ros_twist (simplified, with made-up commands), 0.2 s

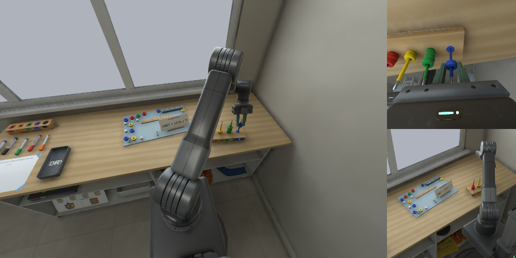R 451 -425 105, -42 5 -91, -11 -99 0, 28. Base. Head -11 49. Camera -92 -18 764, 64 -13 -75, -20 -98 0

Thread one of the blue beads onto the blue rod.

twist: {linear: {x: 0.000, y: 0.001, z: -0.154}, angular: {x: 0.00, y: 0.00, z: 0.00}}
gripper: {position: 0.001}
cmd_vel: {linear: {x: 0.000, y: 0.000}, angular: {z: 0.00}}
head: {pan: 0.00, tilt: 0.00}
